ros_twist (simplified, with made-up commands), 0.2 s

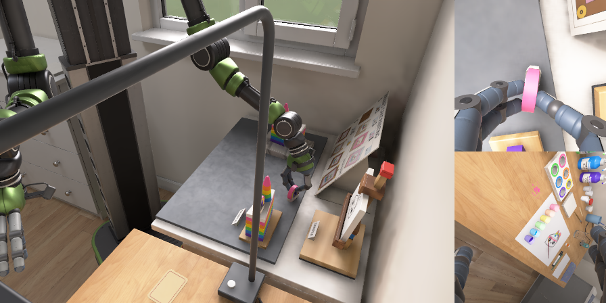R 565 -386 296, 62 -19 -76, 77 -1 64, 126, tips 0 -75 146, 12 74 147, -12 74 147. L 544 394 62, -6 -1 -100, 98 20 -6, 9, tips 0 13 143, 12 -13 145, -12 -14 145. Base. Camera 1114 -273 835, -67 45 -59, 56 83 0

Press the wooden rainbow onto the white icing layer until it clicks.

right_twist: {linear: {x: 0.000, y: 0.000, z: 0.000}, angular: {x: 0.00, y: 0.00, z: 0.00}}
right_gripper: {position: 0.126}
right_thumb: {thumb_x: 0.000, thumb_y: 0.000, thumb_z: 0.000}
right_index: {index_x: 0.000, index_y: 0.000, index_z: 0.000}
right_middle: {middle_x: 0.000, middle_y: 0.000, middle_z: 0.000}
left_twist: {linear: {x: -0.002, y: -0.001, z: 0.005}, angular: {x: 0.00, y: 0.00, z: 0.00}}
left_gripper: {position: 0.000}
left_thumb: {thumb_x: 0.000, thumb_y: -0.046, thumb_z: -0.036}
left_index: {index_x: 0.000, index_y: 0.038, index_z: -0.027}
left_middle: {middle_x: 0.000, middle_y: 0.042, middle_z: -0.023}
cmd_vel: {linear: {x: 0.000, y: 0.000}, angular: {z: 0.00}}
